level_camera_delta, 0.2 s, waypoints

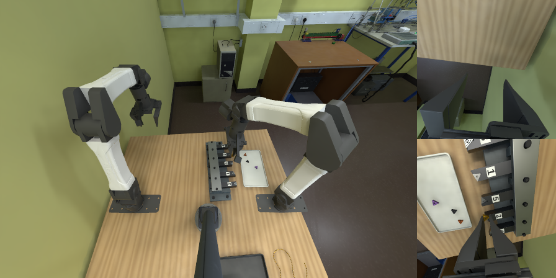R 107 563 336, -8 100 2, -100 -8 -5, 12. L -294 526 483, -2 100 5, -100 -2 -1, 75. Camera 637, 0 80 60, 100 0 0

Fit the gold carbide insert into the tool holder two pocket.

R496505513500488500496 L500500500
